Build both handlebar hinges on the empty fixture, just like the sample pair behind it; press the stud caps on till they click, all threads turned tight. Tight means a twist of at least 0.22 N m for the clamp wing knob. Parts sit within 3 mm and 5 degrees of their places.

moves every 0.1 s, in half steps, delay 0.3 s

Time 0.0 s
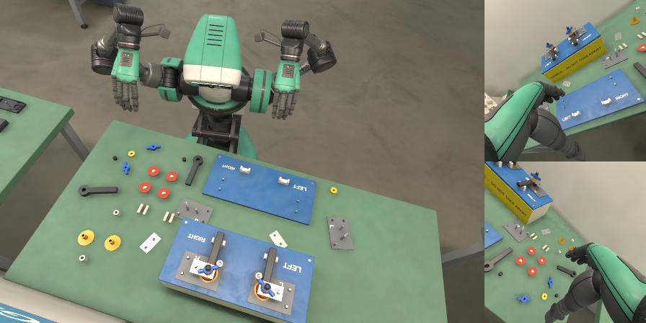C558 R429664411501600501491501400096t515488623i521606624m504606625r487607622l472604602e384679467 L540667414500600501509499600096t515512623i521394624m504394625r487393622l472396602e590672483

hold
R501494502 L501494502
R500482506e501484504 L500482506498500501500e500482511
R501466508498500501500e500470506 L501466508e500462519
R502450510e499456509 L500452511e502444523
R501444508498500501500e502452506 L501446508e499438520
R499440504e510448503 L501440504e493434517
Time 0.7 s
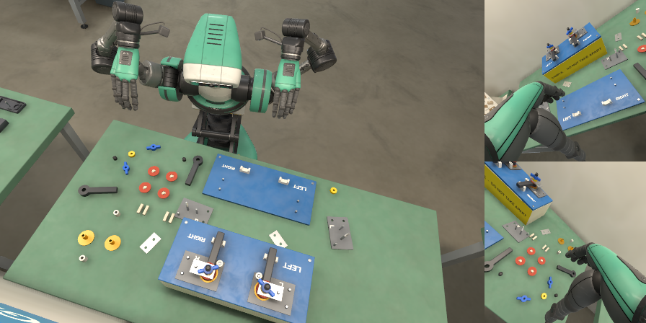C558 R429660412500600500491501400096t515488623i521606624m504606625r487607622l472604602e385675468 L540663414500600500509500600096t515512623i521394624m504394625r487393622l472396602e590668485

R500448500e506454504 L499448498498500501500e495440517
R499456498500500500500e502456506 L499456498e499444515
R499458498e500458506 L500458500e501446515
R500458500e501456508 L500458500e500444513
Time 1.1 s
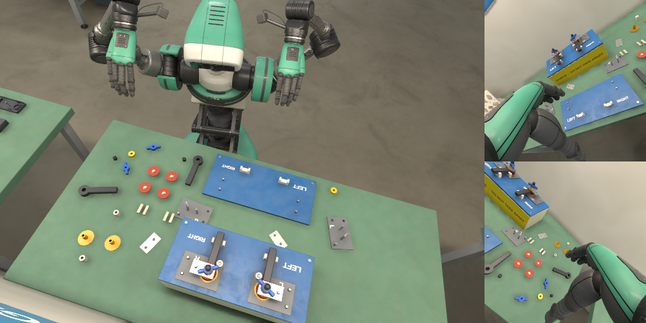C558 R429648413500600500491500400096t515488623i521606624m504606625r487607622l472604602e386665469 L540651416500600500509501600096t515512623i521394624m504394625r487393622l472396602e589655489

R500458500e501456508 L500458500e498444513
R502458499e503456508 L499460498e498446511
R501460497e503458508 L499460498500500500500e497448510
R501462496e503460508 L501462497e499450509
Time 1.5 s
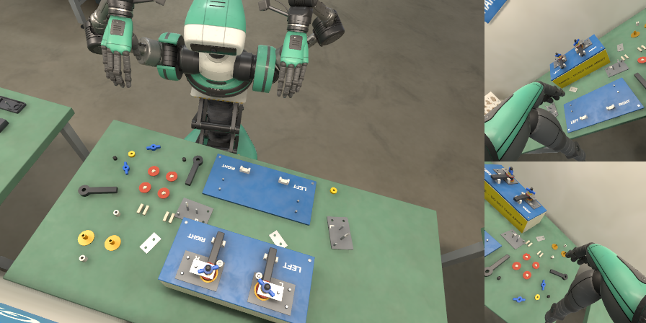C558 R429639413500600500491500400096t515488623i521606624m504606625r487607622l472604602e387655471 L540642416500600499509501600096t515512623i521394624m504394625r487393622l472396602e589643492

R499462496e502460506 L501462497e499450509
R499464498e502460506 L501464497500500500500e498450507
R499464498e502462506 L499464496502500499500e498450505
R501466496502500499500e502462506 L499464496e498450505
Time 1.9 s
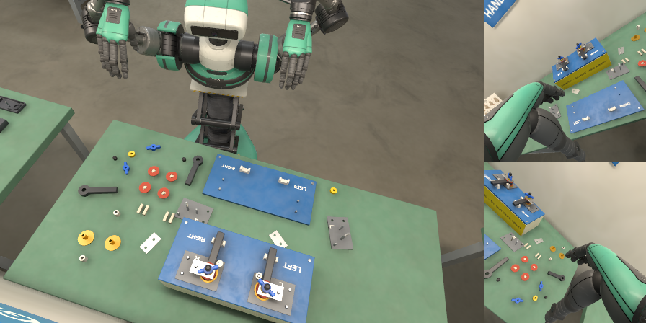C558 R429631412500600500491500400096t515488623i521606624m504606625r487607622l472604602e388646472 L540634415500600499509501600096t515512623i521394624m504394625r487393622l472396602e588632494

R500474494e499466504 L498472494e503454508
R500488494e498482501 L501486496e503470503
R499498496e499498496 L501498496
hold
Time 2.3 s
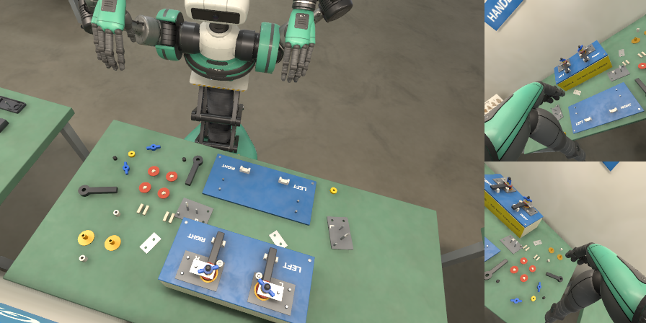C558 R429624412500600501491501400096t515488623i521606624m504606625r487607622l472604602e388638473 L540627414500600500509500600096t515512623i521394624m504394625r487393622l472396602e588622495

hold
L501496502500500500500
hold
B501502499
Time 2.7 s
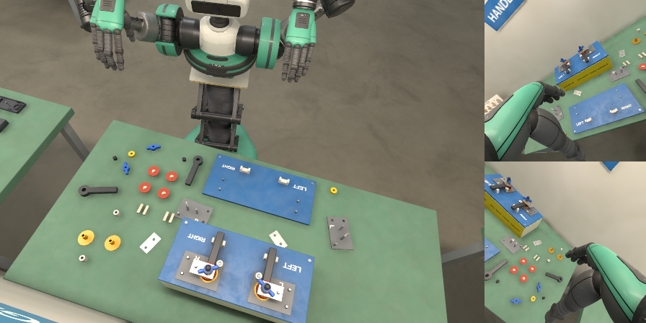C558 R429625411500600501491501400096t515488623i521606624m504606625r487607622l472604602e388639472 L540627413500600501509499600096t515512623i521394624m504394625r487393622l472396602e588621495

B506508496
B514516491
B522526486
B528534482
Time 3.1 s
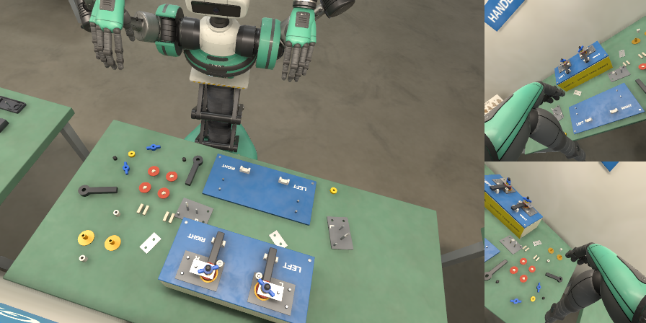C558 R429624411501600500490500400096t515488623i521606624m504606625r487607622l472604602e389638472 L540626414501600500510500600096t515512623i521394624m504394625r487393622l472396602e589621494

B533540478
B537544476
B539546474
B539546474
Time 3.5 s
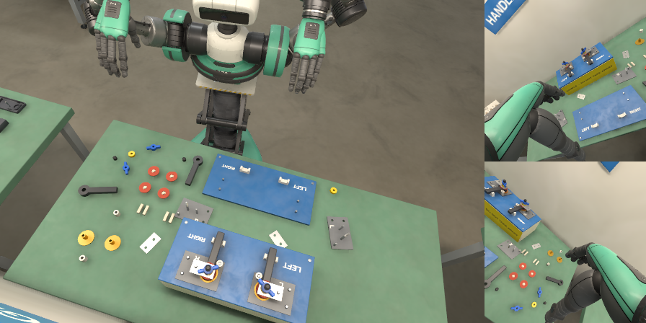C558 R436624401501600500485501401096t515488623i521606624m504606625r487607622l472604602e398638465 L547627398500600500515499599096t515512623i521394624m504394625r487393622l472396602e600621476

B538545475
B535542477
B530536480
B523528485
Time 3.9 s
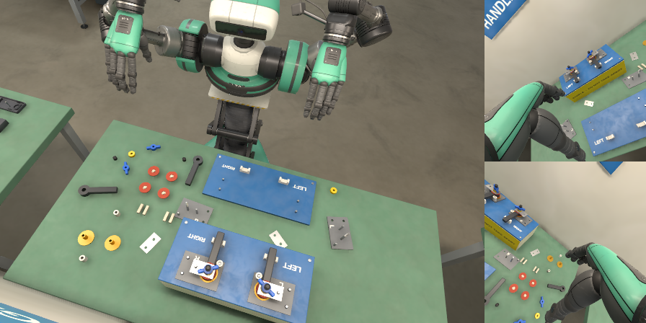C558 R444624387500600500478501402096t515488623i521606624m504606625r487607622l472604602e411638453 L555627376500600501522499598096t515512623i521394624m504394625r487393622l472396602e613621450

B516519490
B508510494
hold
hold
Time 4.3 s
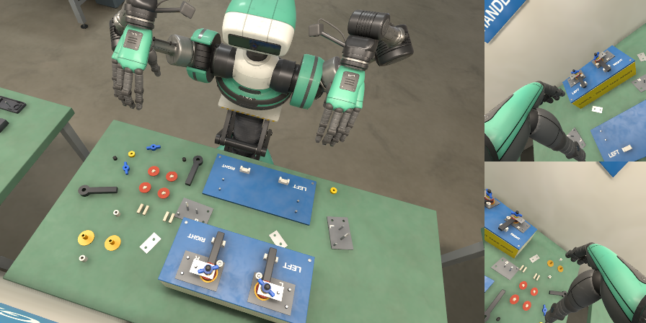C558 R450624377500600501474501404096t515488623i521606624m504606625r487607622l472604602e419638446 L560627360500600501527499596096t515512623i521394624m504394625r487393622l472396602e620621433

hold
hold
hold
hold
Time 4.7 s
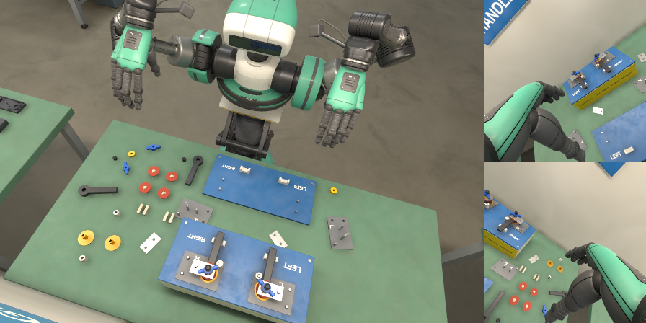C558 R449624378501600500473500404096t515488623i521606624m504606625r487607622l472604602e420638445 L559626361500600500527500596096t515512623i521394624m504394625r487393622l472396602e621621432

hold
hold
hold
hold
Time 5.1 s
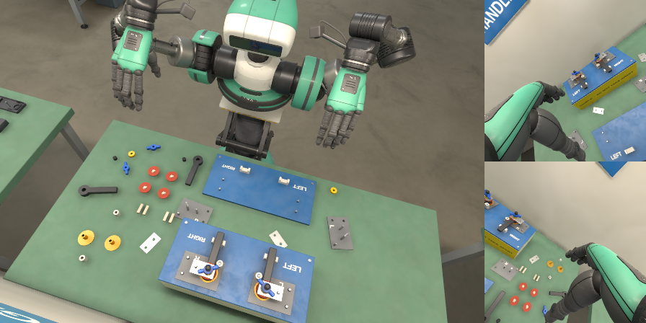C558 R449624377501600500473501404096t515488623i521606624m504606625r487607622l472604602e420638445 L559627360500600501527499596096t515512623i521394624m504394625r487393622l472396602e621621432

hold
L504498499
L510496498499500504500
L522494496498500507500
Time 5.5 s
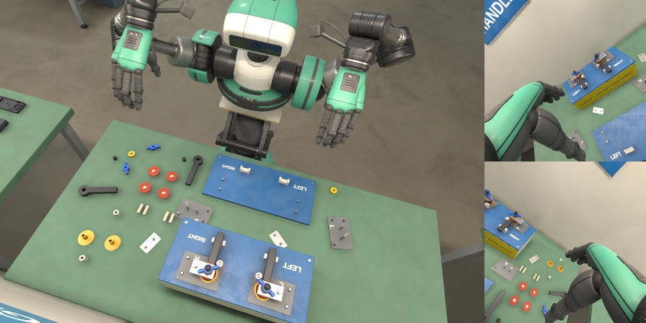C558 R449624378501600500473501404096t515488623i521606624m504606625r487607622l472604602e420638445 L559627361500600501527499596096t515512623i521394624m504394625r487393622l472396602e621621432

L534490494496498512500
L544488493495498515500e530522513
L552490490495498517500e533526516
L558490490495500521500e538536512
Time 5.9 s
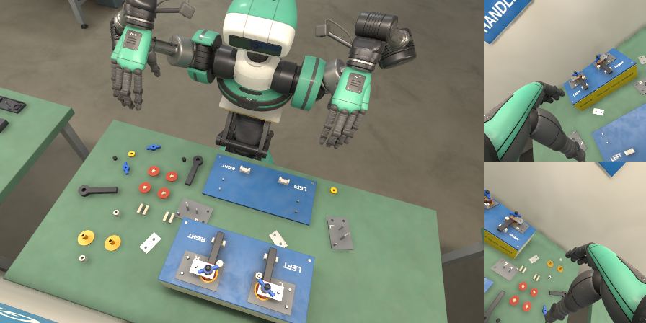C558 R449624378501600500473501404096t515488623i521606624m504606625r487607622l472604602e420638445 L563626360495600499527502596096t515512623i521394624m504394625r487393622l472396602e624623432

L565492487492500524500e546546509
L571496485491502529500e548554510
L575500484492502531500e549562506
L574508480493504532500e546572498
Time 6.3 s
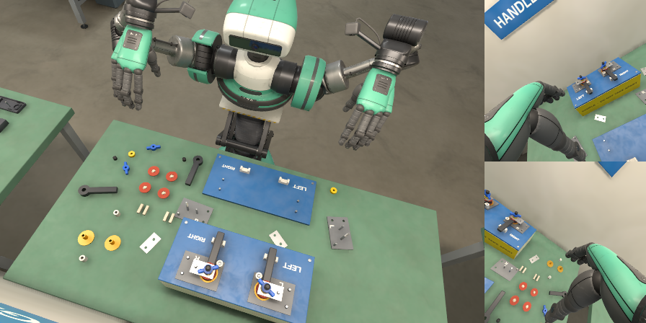C558 R449624378501600500473501404096t515488623i521606624m504606625r487607622l472604602e420638445 L574624357480598495525510596096t515512623i521394624m504394625r487393622l472396602e632631435

L568514477491506533500e544580493
L561522474489508536500e538588488
L551526469488510536500e531592480
L536532464488514538500e523598468
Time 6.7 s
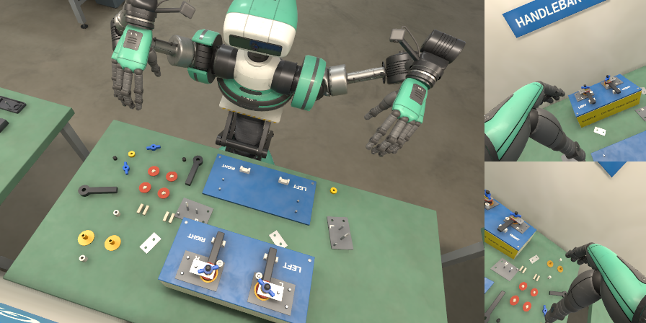C558 R449624378501600500473500404096t515488623i521606624m504606625r487607622l472604602e420638445 L588625352458590490524522595096t515512623i521394624m504394625r487393622l472396602e642645435

L517534460486516539500e513598459
L497536456486518539500e501600449
L473532454486522537500e488592438
L449526453486526537500e472590429
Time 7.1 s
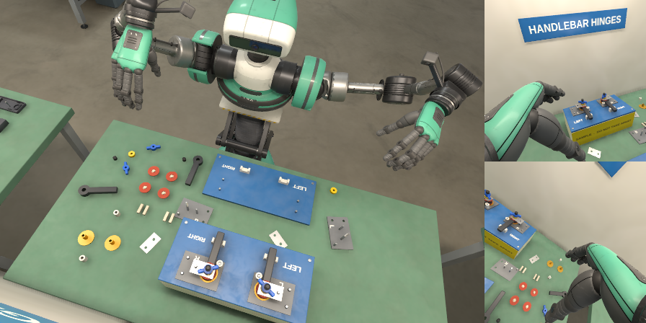C558 R449624378500600500473500404096t515488623i521606624m504606625r487607622l472604602e420638445 L594631345433574488525537590096t515512623i521394624m504394625r487393622l472396602e647666429

L420514461487530534500e458578418
L394508477501536532500e442566410
L368498501511546526500e427546405
L345484524517554517500
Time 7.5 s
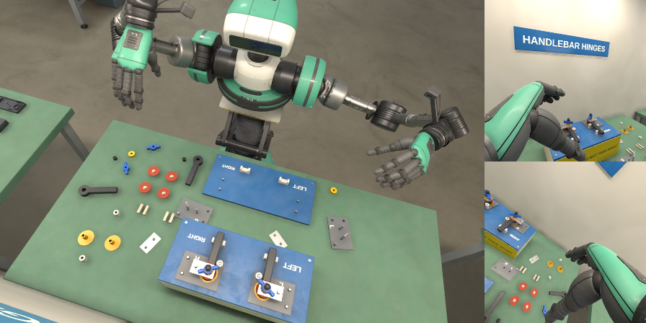C558 R449624378500600500473500404096t515488623i521606624m504606625r487607622l472604602e420638445 L583635336415552497529552580096t515512623i521394624m504394625r487393622l472396602e642684414

L328478541515556505500
L319498533504552492500e399486413
L323540504488544483500e402480429
L333576484475536479500e410478445
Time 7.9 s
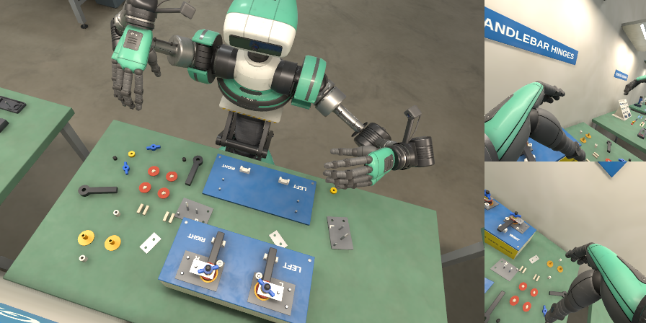C558 R449624378500600500473500404096t515488623i521606624m504606625r487607622l472604602e420638445 L552633342415540533551549570096t515512623i521394624m504394625r487393622l472396602e624690394

L341594483470532477500e414476457
L349596495465530474500e418470466
L360596508463528473500e420468473
L373594514463528473500e423466481
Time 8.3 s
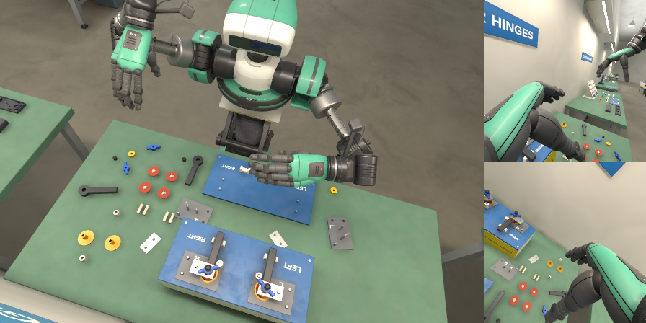C558 R449624377500600500473501404096t515488623i521606624m504606625r487607622l472604602e420638445 L516646343435558549576548544096t515512623i521394624m504394625r487393622l472396602e603685381

L389592517463528473500e425464487
L405590515461528474500e429462492
L424582513461526476500e437464497
L438574510462524477500e443466501
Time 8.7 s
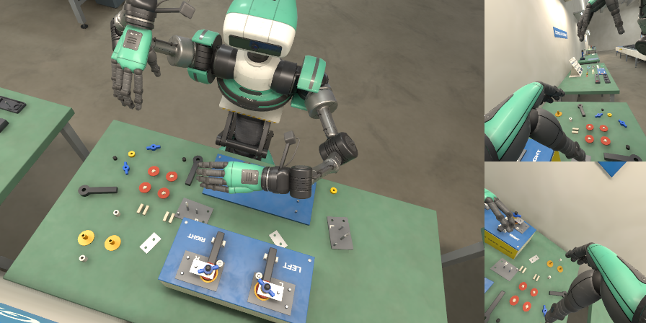C558 R449624378500600500473500404096t515488623i521606624m504606625r487607622l472604602e420638445 L490666346459580543591539513096t515512623i521394624m504394625r487393622l472396602e586677377

L451564507465522479500e446468503
L462556505467520478500e453468506
L471548502470518481500e460474506
L478538497473516484500e464476507
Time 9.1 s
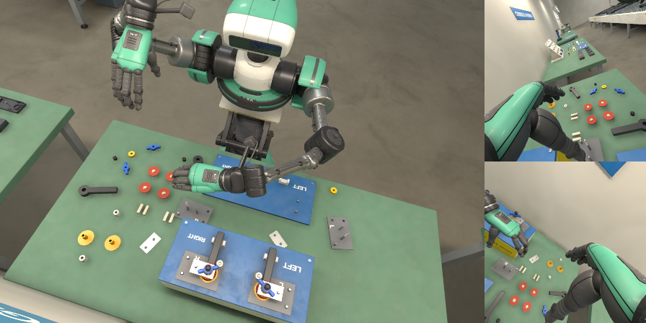C558 R449624378500600500473500404096t515488623i521606624m504606625r487607622l472604602e420638445 L477682348480595525596523487096t515512623i521394624m504394625r487393622l472396602e573670377

L485530495477514485500e469482509
L490520497483512487500e471480508
L493514498486510490500
L497508497490506495500
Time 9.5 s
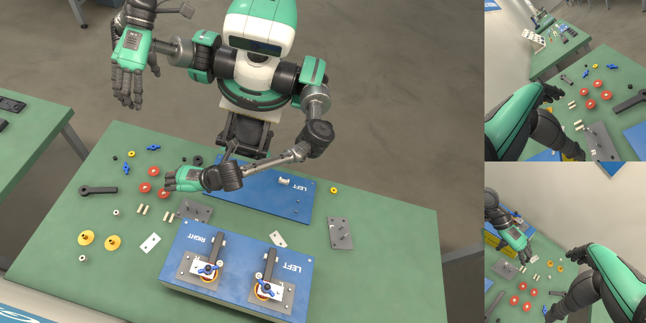C558 R449624378501600500473501404096t515488623i521606624m504606625r487607622l472604602e420638445 L473692347495600507596507472096t515512623i521394624m504394625r487393622l472396602e565665379

L499506498495502498500
hold
L500500500
hold
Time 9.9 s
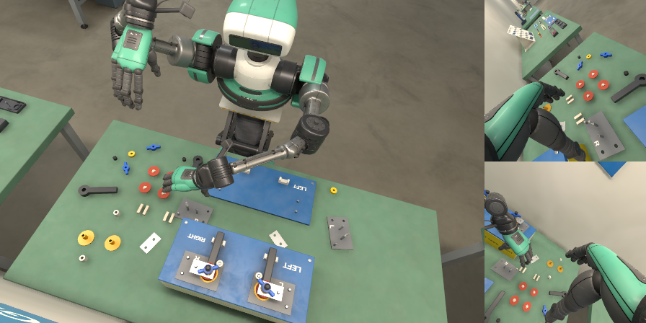C558 R449624378501600500473500404096t515488623i521606624m504606625r487607622l472604602e420638445 L472694346500600500594500467096t515512623i521394624m504394625r487393622l472396602e562663380

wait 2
Li499500500m500510500r500504501
Li497500500m500534493r500524499l501512505
Li495500500m501554471r501557481l504543504
Li495500500m502547457r502558455l507562480
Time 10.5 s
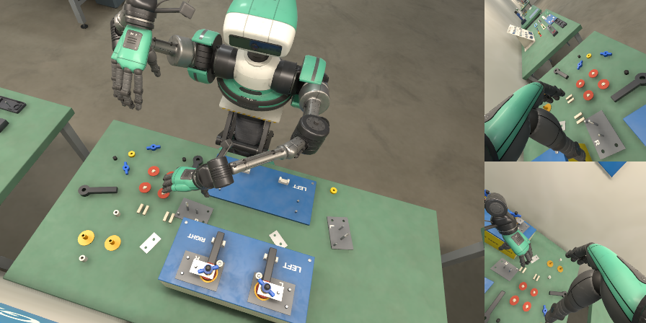C558 R449624378501600500473500404096t515488623i521606624m504606625r487607622l472604602e420638445 L472694346500600500594500467096t515512623i521394624m504394625r487393622l472396602e562663380

Lm502524463r503535451l505548455
Lm501507482r501509467l502519458
Lm500502493l500501480
Lm500501495r500500495l500498495
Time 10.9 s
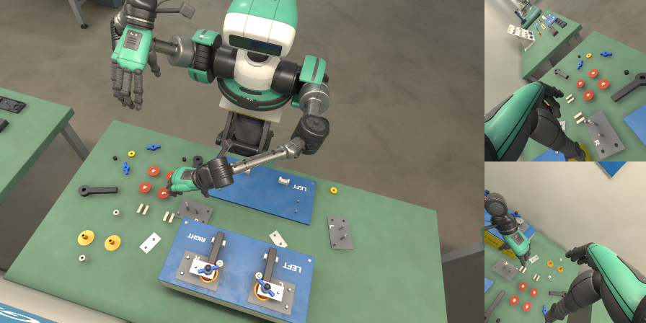C558 R449624378501600500473500404096t515488623i521606624m504606625r487607622l472604602e420638445 L472694346500600500594500467073t515512623i516395624m505453589r489457589l478454594e562663380

Lm500500496l500499497
Ll501500498
Ll501500498
hold
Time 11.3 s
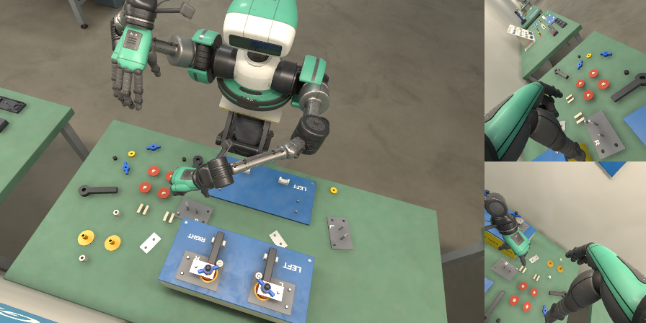C558 R449624378501600500473501404096t515488623i521606624m504606625r487607622l472604602e420638445 L472694346500600500594500467072t515512623i515395624m506457576r490460567l478461562e562663380

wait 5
L500524500t500496501i500509502
L500554500t500491502i500515502
L500588500t500489501i500516497e516538490
L500606500t500488500i500511492e516544490
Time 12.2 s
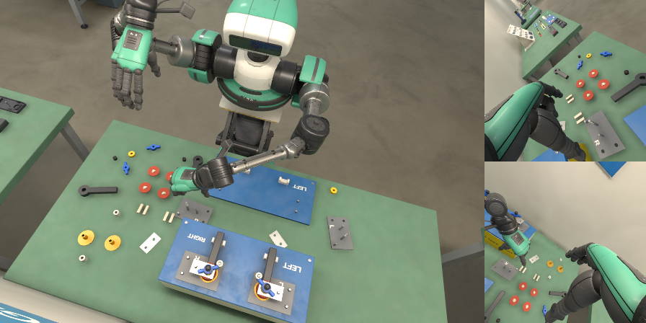C558 R449624378501600500473500404096t515488623i521606624m504606625r487607622l472604602e420638445 L472694346500600500594500467071t515512623i515395624m506456574r490460566l479461560e562664379

L502608499t500490495i501510484e514548493
L500592500t500490489i500503492e507542495
L500560500t500489484i500503492
L501532502497500499500t500492495i500504498
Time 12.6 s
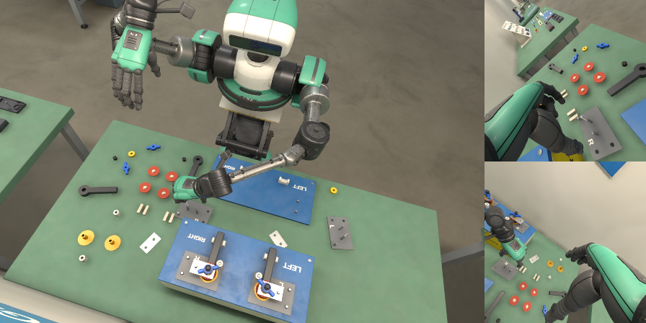C558 R449624378501600500473501404096t515488623i521606624m504606625r487607622l472604602e420638445 L472713346500600500594500467047t515498624i515416619m506456574r490460566l479461560e565673378

L500510500t500492502i502511495m500500497r500499498l500500498
L500504500500500500500t500500497i500500499m501500500r500499500l501500500
L500500500t500497495i500501498m501500500l501500500
Lt500502494i499495500m500500501r500500501l500500501
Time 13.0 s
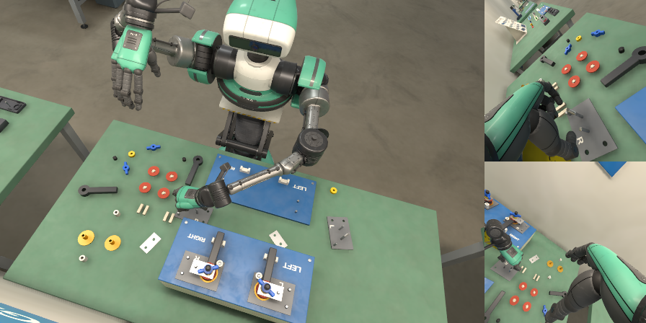C558 R449624378501600500473501404096t515488623i521606624m504606625r487607622l472604602e420638445 L472725346500600500594500466031t516485613i516422609m506456574r490460566l479461560e566677377

hold
hold
hold
L501512502500502500500
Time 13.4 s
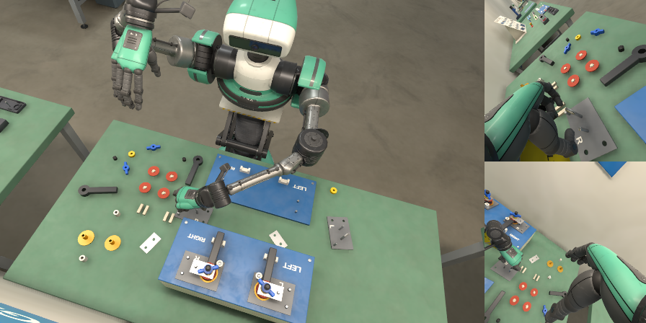C558 R449624378501600500473501404096t515488623i521606624m504606625r487607622l472604602e420638445 L472725346500600500594500466029t516483608i516423608m507456574r490460566l479461559e565677377

L499528503500504500500
L499546503
L498554501
L500552500
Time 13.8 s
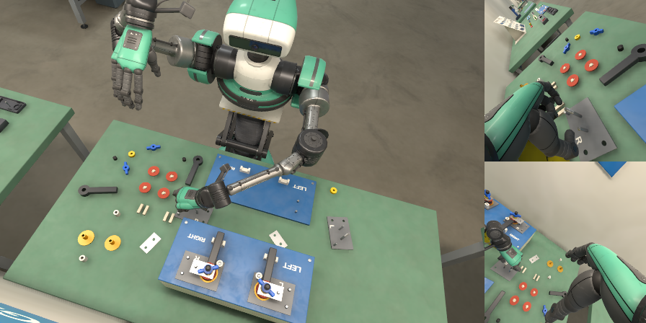C558 R449624378501600500473500404096t515488623i521606624m504606625r487607622l472604602e420638445 L472728346500600500594500465031t516485608i516421608m506456574r490460566l479461560e565678377

L501540502
L501522502
L500508500
Lm500500501
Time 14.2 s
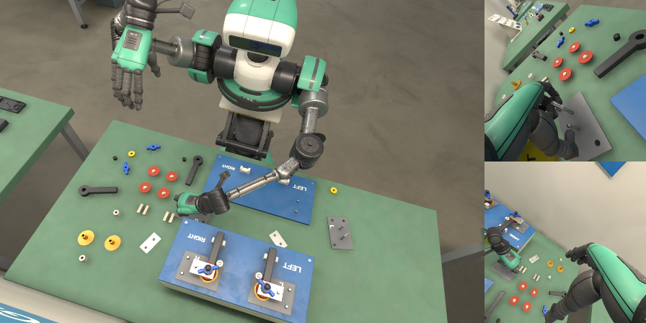C558 R449624378501600500473501404096t515488623i521606624m504606625r487607622l472604602e420638445 L472738347500600500594500465031t516485608i516421608m506456574r490460566l479461560e565684378

hold
Lt500498499i500503500
L499498503t501496499i501505500
Lt500496499
Lt501495500i501505500
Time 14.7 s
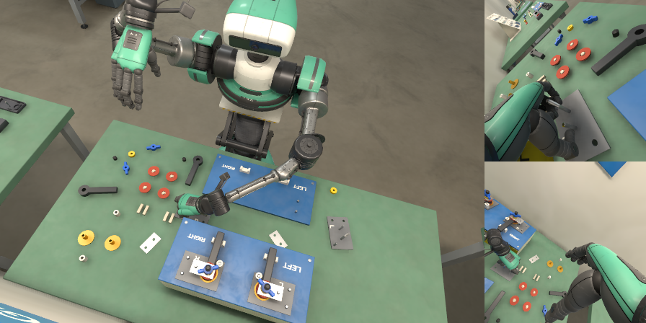C558 R449624378501600500473500404096t515488623i521606624m504606625r487607622l472604602e420638445 L472739347500600500594500465030t516484607i516422608m506456575r490460566l479461560e564685378

Lt500497500i500500499
Lt500497499i500504498m500500499r500500499l500500499
Lt500493498i501509497m500500497r500500497l500500497
Lt501490497i502512496l501500497
Lm500500497r500500497
Li501510497m500500497r500500497l501499498
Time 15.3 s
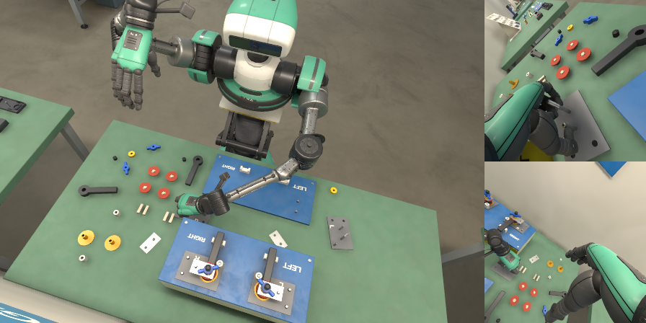C558 R449624378501600500473501404096t515488623i521606624m504606625r487607622l472604602e420638445 L471739347500600500594500465024t516480607i516426607m506456573r490460565l478461558e564684378

Lt500493498i501508498m500500497l501499498
Lm500500497r500500497l500500498
Lm500500497l500500498
Lm500500497r500499497l500500498
L500496500
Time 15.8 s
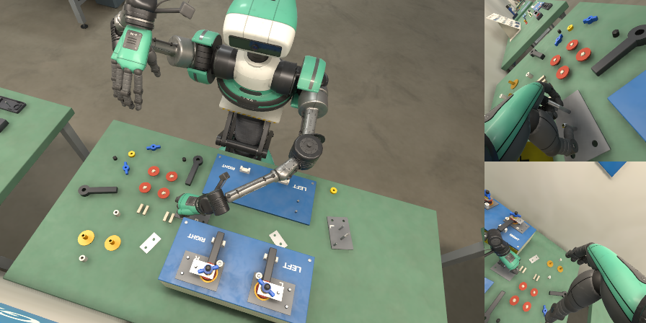C558 R449624378501600500473501404096t515488623i521606624m504606625r487607622l472604602e420638445 L471739347500600500594500465023t517480606i517427607m506456569r490460560l479460555e564684378

Lt500492498m500500497r500499498l500499498
hold
hold
R491516488500502500500e494500506 L501484502m500499498r499499499l500499499
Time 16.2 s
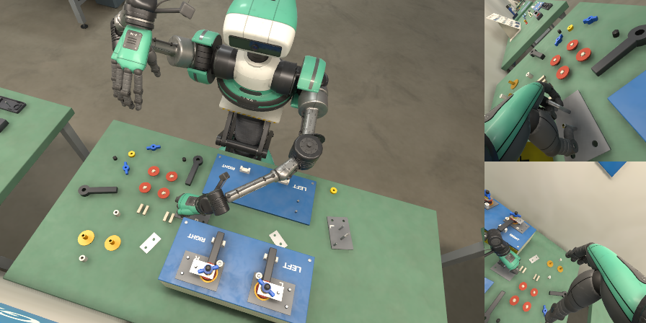C558 R449624378501600500473501404096t515488623i521606624m504606625r487607622l472604602e420638445 L471739347500600500594500465024t517480607i517427607m506456565r490459558l479460552e564684378

R482534473e486506514 L503472501498496501500
R469554454500504500500e482512515 L505466502498478501500r500499499
R462568441500506500500e481522507 L509466507500458500500t501490497i502509497r500499499e552462492
R457578435500508500500 L517472511502446499500t501489497i502511497e562454495
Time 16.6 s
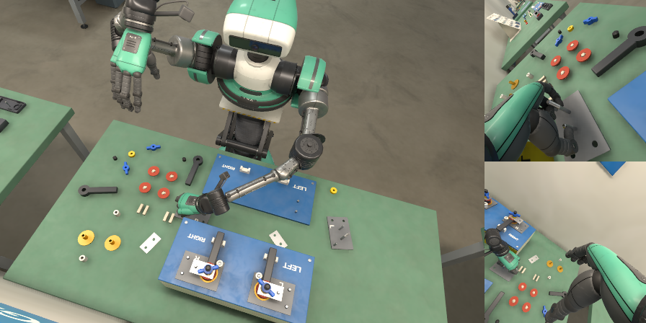C558 R447628375500600501472501404096t515488623i521606624m504606625r487607622l472604602e419639447 L471737347500600500594500466024t516480607i517427608m506455563r490458556l478458551e565683378

R456582431498508501500 L520476514500444500500i501511496e557450499
R453584430498508501500 L523482517501444502500t501487496i501512496e552448503
R453584430498508501500 L521482518501446502500e538444505
R452584430498510501500 L523486517503446501500e529442509
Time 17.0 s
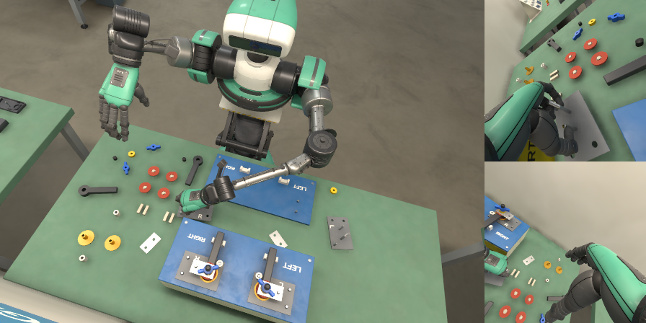C558 R438643361500600501467501405096t515488623i521606624m504606625r487607622l472604602e415645446 L475732348501600499600499500024t516480607i517427608m506455562r490457556l478458551e577675376

R453582430498510501500 L521486518502444499500e519446510
R453584430498508501500 L523486517502444499500e515450512
R455584429498508501500 L523488517502444499500e506458511
R453584430498508501500 L523490517500444500500e503468509
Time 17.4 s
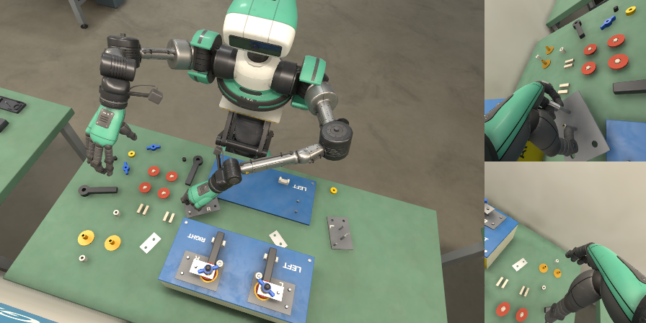C558 R428661347500600501461501408096t515488623i521606624m504606625r487607622l472604602e414651442 L479730352500600500592500539024t516480607i516427608m506455562r490457556l478458551e584663378

R453582428498508501500 L523490517500444500500e496472508
R453584430498508501500 L523490517502444499500e489476506
R457588433498508501500 L523492517502444499500e487480505
R461594440498508501500 L523490517502444499500e482482504
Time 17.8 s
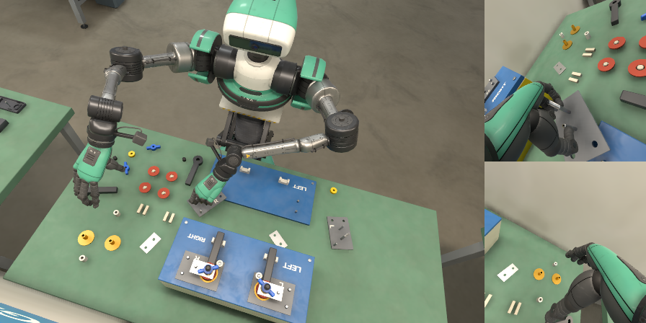C558 R418679332500600501457501410096t515488623i521606624m504606625r487607622l472604602e418658434 L485728355500600499570501572024t516480607i516427608m506455562r490457556l478458551e585656380

R468600448498508501500 L526492518501444497500e474482505
R478594463498508501500 L526492518501444497500e472486504
R486582478498506501500 L523494517502444499500e472488504
R494554489 L523490517502444499500
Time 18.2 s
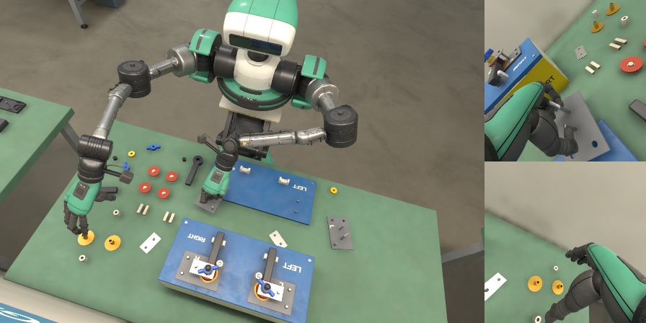C558 R409699320500600501452501412096t515488623i521606624m504606625r487607622l472604602e425665425 L490727358500600499536501593024t516480607i516427608m506455562r490457556l478458551e581652381

R500536500498502501500 L525494521501444497500
R501510502 L524492519501444497500
R501502502 L526494518502444499500
L526496518504444499500e471500502
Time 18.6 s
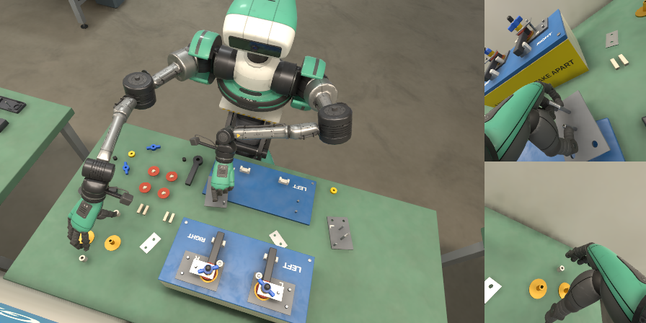C558 R407712316500600500449500414096t515488623i521606624m504606625r487607622l472604602e426671422 L495726361500600499497501600024t516480607i516427608m506455562r490457556l478458551e576650381

L525496516504444499500e472496504
L523494517502444499500
L524496519502444499500
L526498518502444499500
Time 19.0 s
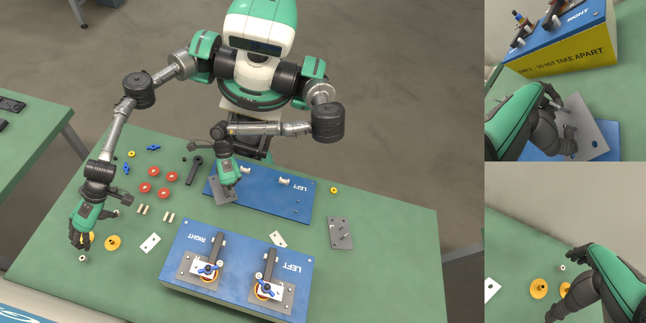C558 R407713317500600500449500414096t515488623i521606624m504606625r487607622l472604602e426671423 L500725364500600499458500591024t516480607i516427608m506455562r490457556l478458551e571650382

L525498516504444499500
L525500516504444499500e485508499
L523504517502444499500e482496504
L521508516501446497500e485492505
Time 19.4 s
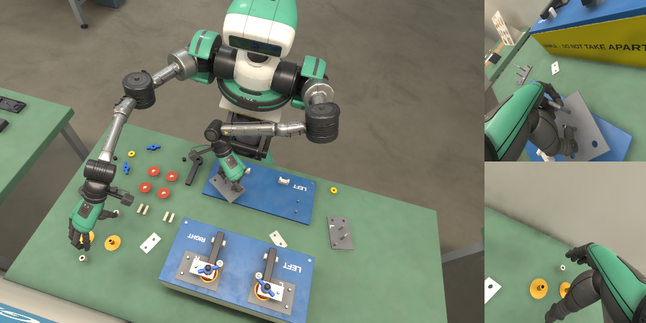C558 R407713317500600500449500414096t515488623i521606624m504606625r487607622l472604602e426671423 L505725368499600499425500567024t516480607i516427608m506455562r490457556l478458551e568652382

L516512514502450499500e485504501
L509516507502466499500e491508499
L505516502
L502506499
